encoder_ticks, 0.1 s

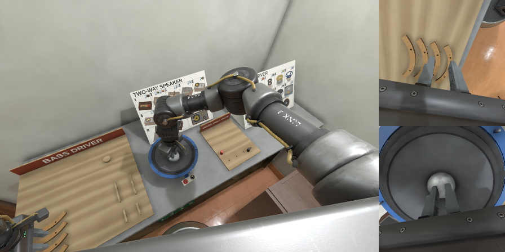R joints 80 -5 -113 78 -67 -6 122, 474 11 105, 1 0 -100, -78 62 -1, 13. L joints 78 87 -122 135 -57 -30 59, 210 456 133, 1 1 -100, -94 -34 -1, 27. Torso joints 875. Base. Camera 118 -12 764, 61 -9 -79, -15 -99 0
2958,1990,765,2931,1290,1983,3439,13,2938,3038,660,3589,1404,1703,2720,27,875,0,0,2048

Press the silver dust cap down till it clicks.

2942,1985,754,2905,1302,1988,3420,13,2942,3034,663,3586,1395,1710,2726,27,873,0,0,2048
